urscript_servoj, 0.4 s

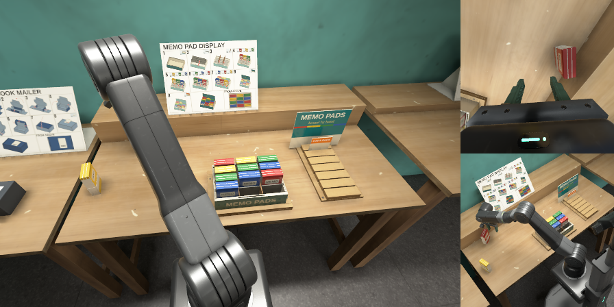R joints -29 53 54 0 73 -91, 655 262 150, 0 0 -100, 86 50 0, 54. Torso joints 473. Base. Head -6 44. Camera -86 -7 698, 71 -8 -70, -11 -99 0
servoj([-0.5145, 0.9332, 0.9379, 0.0003, 1.2685, -1.5856])
rq_move(130)
set_torso([0.473])
set_base([0.000, 0.000, 0.0000])
set_head([-0.1096, 0.7709])

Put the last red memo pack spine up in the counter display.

servoj([-0.5448, 1.1267, 0.5710, -0.0043, 1.4410, -1.6523])
set_head([-0.1079, 0.7708])
